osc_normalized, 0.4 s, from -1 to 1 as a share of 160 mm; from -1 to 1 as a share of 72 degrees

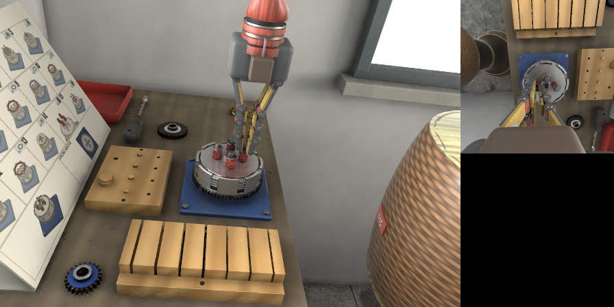R 479 8 935, 0 0 -100, 97 23 0, 6. Base. Camera 432 551 1256, 11 -83 -55, -97 -20 12

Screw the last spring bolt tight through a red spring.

[-0.001, -0.005, -0.004, -0.001, -0.001, -0.697, 1.00, 0.000, 0.000, 0.000]
